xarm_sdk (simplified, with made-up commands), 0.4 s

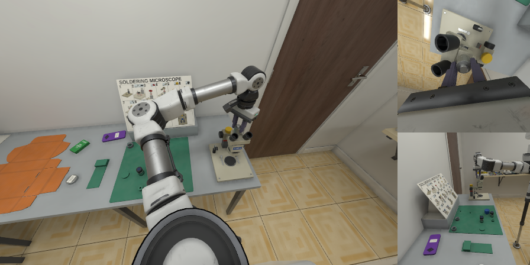R 659 -244 266, 0 0 -100, 84 54 0, 31. Base. Camera 250 -10 678, 69 -9 -72, -13 -99 0
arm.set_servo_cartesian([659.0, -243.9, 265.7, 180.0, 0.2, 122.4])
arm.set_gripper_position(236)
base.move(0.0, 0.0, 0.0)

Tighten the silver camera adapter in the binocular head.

arm.set_servo_cartesian([658.9, -244.0, 265.7, 179.7, -0.2, 116.7])
arm.set_gripper_position(352)
base.move(0.0, -0.1, 0.0)
